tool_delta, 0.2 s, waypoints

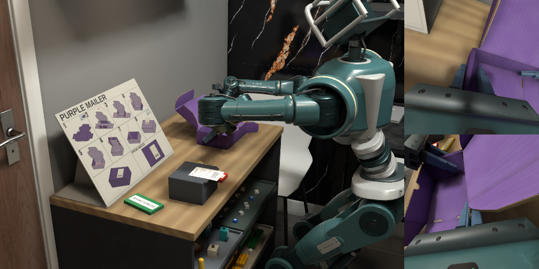R 49 686 1810, -33 59 -74, -90 4 43, 3. L 19 677 1659, -60 72 33, 42 -6 90, 28. Base. Camera 1489, 0 37 93, 100 1 0

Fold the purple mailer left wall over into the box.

R500498504503501498497 L503494503506506506490 B500500500
